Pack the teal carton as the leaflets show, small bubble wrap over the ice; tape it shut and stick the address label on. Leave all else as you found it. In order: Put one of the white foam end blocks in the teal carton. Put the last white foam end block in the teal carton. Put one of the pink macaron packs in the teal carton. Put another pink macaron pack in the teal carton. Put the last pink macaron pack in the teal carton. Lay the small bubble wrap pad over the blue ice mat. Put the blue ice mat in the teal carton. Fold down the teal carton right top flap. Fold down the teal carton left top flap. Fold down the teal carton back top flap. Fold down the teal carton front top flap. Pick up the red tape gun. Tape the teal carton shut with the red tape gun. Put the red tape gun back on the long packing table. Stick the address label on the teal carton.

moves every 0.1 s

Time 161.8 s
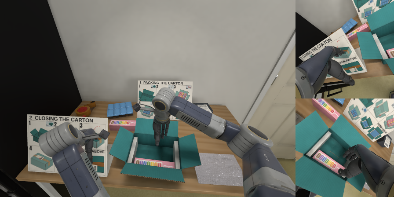C533 R511620343497591458505542591044t515518625i521577626m504576626r488577622l473579609e580584310 L442618329500600500519500402096t515512623i521394624m504394625r487393622l472396602e485616263 E489533

R500499498 B501501505
B504503518
B507505535
B510508550
B512510559
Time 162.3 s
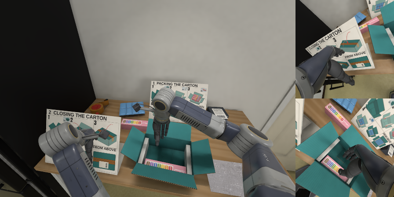C533 R511620343497591458505542591044t515518625i521577626m504576626r488577622l473579609e580584311 L441618329500600500519500402096t515512623i521394624m504394625r487393622l472396602e484616263 E489533

B513510561
B512509557
B509507545
B505504528
hold
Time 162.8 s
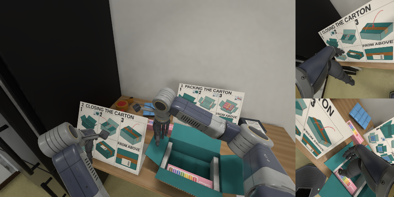C534 R512620342498591458505542591044t515518625i521577626m504576626r488577622l473579609e582584309 L442618329500600500519500402096t515512623i521394624m504394625r487393622l472396602e486616262 E489533

hold
hold
hold
hold
hold
